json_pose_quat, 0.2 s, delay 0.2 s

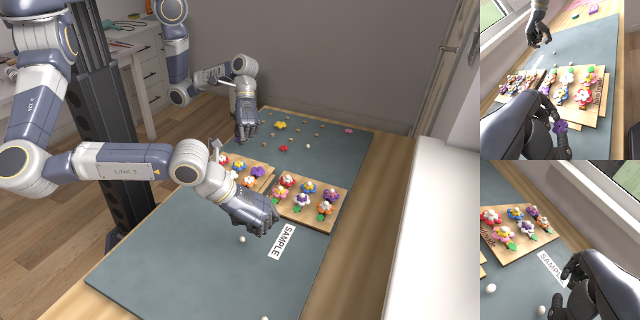R 583 -194 71, -3 10 -99, 93 37 1, 13, tips 17 27 107, 17 67 108, 6 44 74, -10 41 65, -22 39 59. L 378 104 66, -13 -11 -99, -65 76 0, 10, tips 18 -29 106, 18 -64 108, 6 -44 65, -9 -41 57, -21 -39 53. Base. Camera 798 -617 614, -40 69 -60, 88 48 -3
{"right": {"position": [0.583, -0.194, 0.071], "rotation": [0.041, -0.560, -0.827, -0.032], "gripper": 0.013, "thumb": [0.017, 0.027, 0.107], "index": [0.017, 0.067, 0.108], "middle": [0.006, 0.044, 0.074], "ring": [-0.010, 0.041, 0.065], "little": [-0.022, 0.039, 0.059]}, "left": {"position": [0.378, 0.104, 0.066], "rotation": [0.080, 0.346, -0.934, 0.031], "gripper": 0.010, "thumb": [0.018, -0.029, 0.106], "index": [0.018, -0.064, 0.108], "middle": [0.006, -0.044, 0.065], "ring": [-0.009, -0.041, 0.057], "little": [-0.021, -0.039, 0.053]}, "base": [0.000, 0.000, 0.000]}

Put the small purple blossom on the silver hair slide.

{"right": {"position": [0.632, -0.277, 0.069], "rotation": [0.019, -0.584, -0.811, -0.016], "gripper": 0.014, "middle": [0.006, 0.044, 0.075], "ring": [-0.010, 0.040, 0.066]}, "left": {"position": [0.404, 0.035, 0.086], "rotation": [0.077, 0.428, -0.900, 0.041], "gripper": 0.000, "thumb": [0.018, -0.032, 0.105], "index": [0.019, -0.058, 0.106], "middle": [0.006, -0.045, 0.063], "ring": [-0.010, -0.041, 0.057], "little": [-0.021, -0.040, 0.052]}}
